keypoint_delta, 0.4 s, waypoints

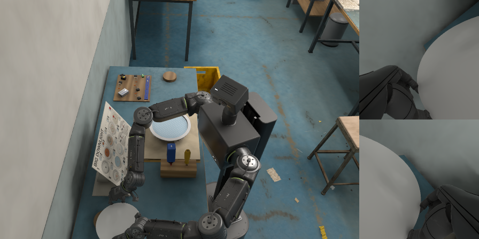R -233 1372 699, 0 100 0, -98 0 -18, 20, tips 12 17 105, 13 62 105, 5 37 63, -9 34 55, -18 33 50. L -190 1371 496, 0 100 0, 98 0 20, 20, tips 12 -17 105, 13 -62 105, 6 -36 62, -8 -33 55, -18 -33 50. Base. Camera 1410, 4 74 68, 100 -5 0

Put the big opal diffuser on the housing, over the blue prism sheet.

R517492498495500499504500500t508502500i502496500m500500500r500500500l500500500 L516492506494500501503500502t511497500i502501500m500500500r500500500l500500500 B500500500
